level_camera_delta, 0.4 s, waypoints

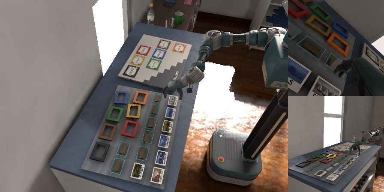R 188 1088 952, 1 100 0, -97 1 25, 75, tips 15 2 125, 24 92 126, 7 92 125, -10 40 66, -21 39 60. Base. Camera 1144, 1 75 66, 100 -1 0

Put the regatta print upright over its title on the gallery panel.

R502515500500500500489t500506500i500497500m500493500r500500500l500500500
